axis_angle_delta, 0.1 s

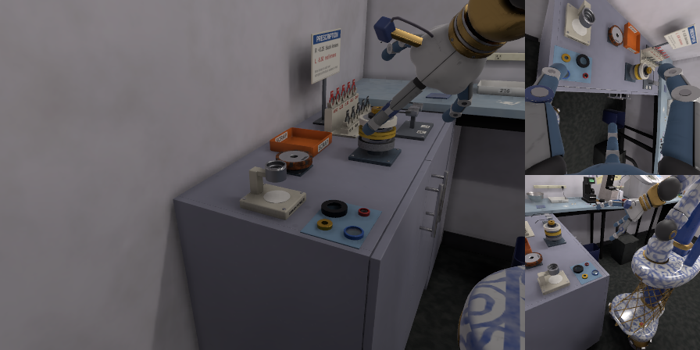R 363 -99 273, 55 -55 -63, -37 -84 41, 139, tips 0 -78 147, 67 39 147, -67 39 147. Base. Camera 247 488 410, 50 -76 -42, -85 -53 -5

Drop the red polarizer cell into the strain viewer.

position: 2.1 -0.1 -2.5; rotation: 0.97 0.23 0.00 7.8; gripper: 11.9; thumb: 0.0 1.0 0.0; index: -0.9 -0.6 0.0; middle: 0.9 -0.6 0.0
base: 0.0 0.0 0.0
